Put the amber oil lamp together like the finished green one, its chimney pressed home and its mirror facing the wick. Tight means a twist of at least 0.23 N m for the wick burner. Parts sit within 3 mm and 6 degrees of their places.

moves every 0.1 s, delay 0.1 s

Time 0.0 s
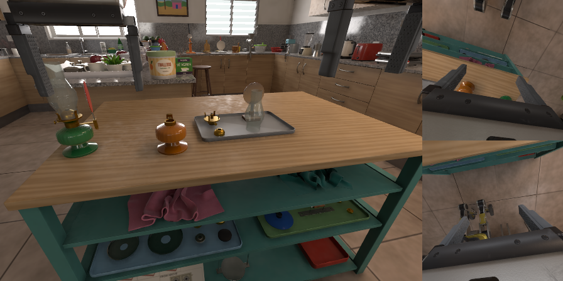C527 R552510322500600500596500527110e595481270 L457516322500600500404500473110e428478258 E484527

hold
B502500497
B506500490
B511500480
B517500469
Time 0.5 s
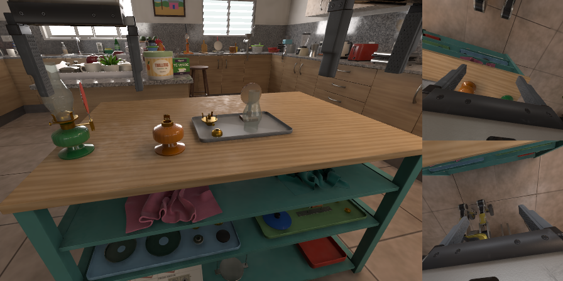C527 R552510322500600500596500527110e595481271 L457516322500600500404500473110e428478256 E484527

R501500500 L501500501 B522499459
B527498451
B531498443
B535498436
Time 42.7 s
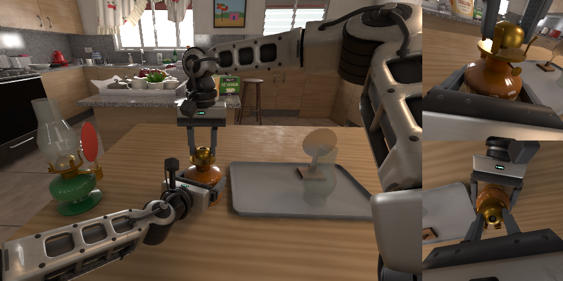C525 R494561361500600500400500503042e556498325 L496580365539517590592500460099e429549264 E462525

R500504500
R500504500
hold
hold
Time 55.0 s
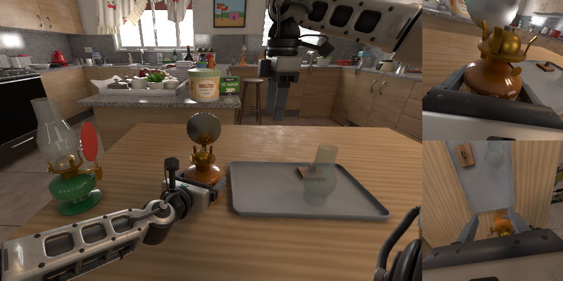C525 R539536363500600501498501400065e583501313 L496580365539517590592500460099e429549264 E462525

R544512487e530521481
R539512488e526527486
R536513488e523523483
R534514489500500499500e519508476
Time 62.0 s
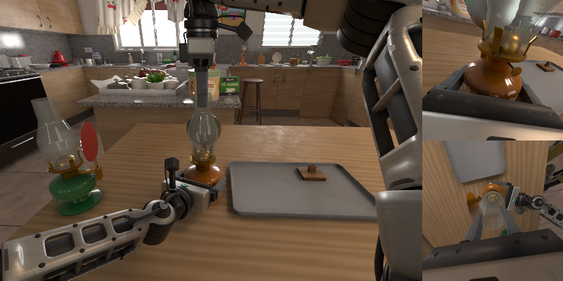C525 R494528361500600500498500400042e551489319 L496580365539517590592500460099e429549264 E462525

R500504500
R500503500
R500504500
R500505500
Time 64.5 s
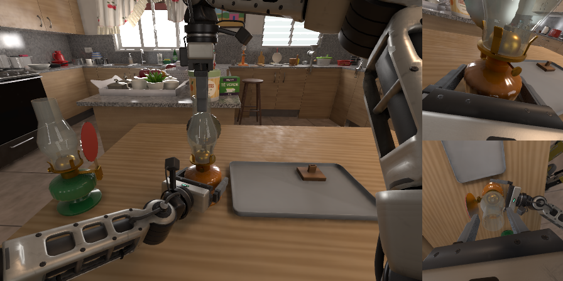C525 R494529361500600500498500400070e551489319 L496580365539517590592501460110e429548264 E462525

hold
R500496500 L499499497
R500490500 L496498491
R500483499 L491495482
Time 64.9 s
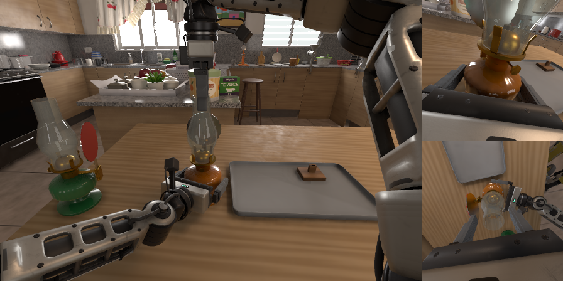C525 R494528361500600500498500400070e551489319 L495580364539517590592501460110e428548263 E462525

R500478498 L487493471
R502477494 L484490464
R506480487 L483487461
R512483477 L484485462
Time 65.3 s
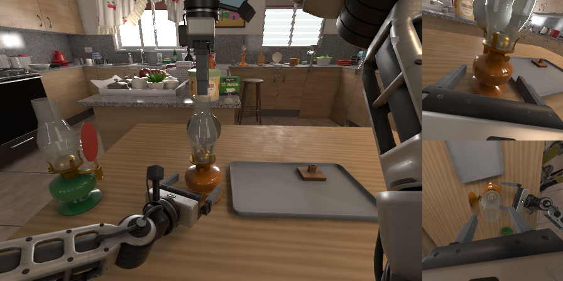C525 R495519359500600500498500400070e549486317 L489576351539517590592501460110e417544259 E462525

R516487467 L486484466
R518491463 L488485473
R517494465 L491488480
R514497471e524503493 L495492488
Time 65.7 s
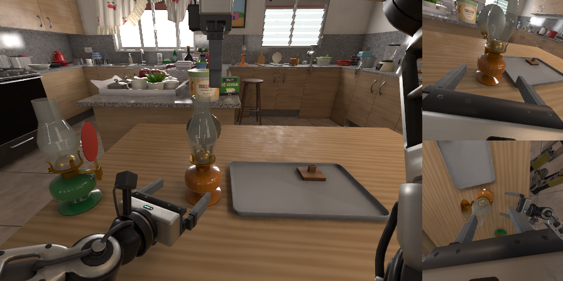C525 R502514345500600501498501400070e559483311 L483570337539517590592501460110e406536251 E462525

R511498478 L498496494
R507499486
R503500492 L499499500
R501500497
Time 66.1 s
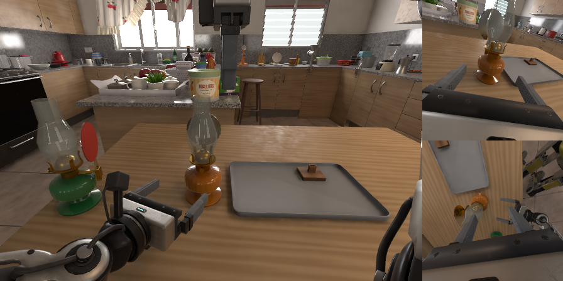C525 R506513336500600500498500400070e567484308 L482568335539517590592501460110e403534249 E462525

L500500500
hold
hold
hold
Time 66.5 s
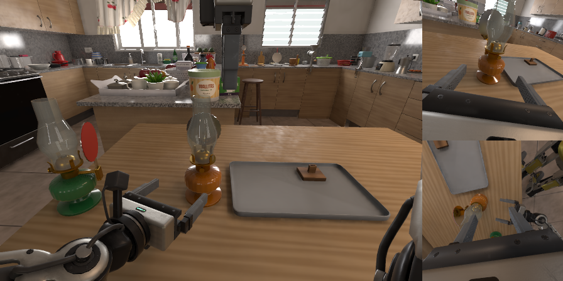C525 R506513336500600500498500400070e568484308 L482568335539517590592501460110e403534249 E462525

hold
hold
hold
hold
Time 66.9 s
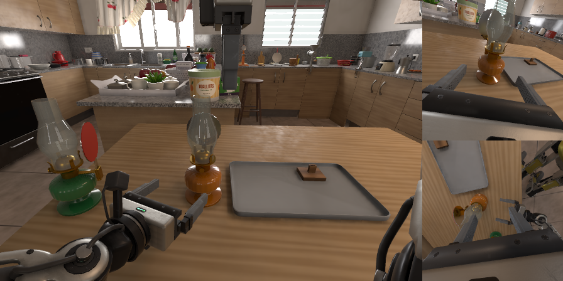C525 R506513336500600500498500400070e567484308 L482568335539517590592501460110e403534249 E462525

done
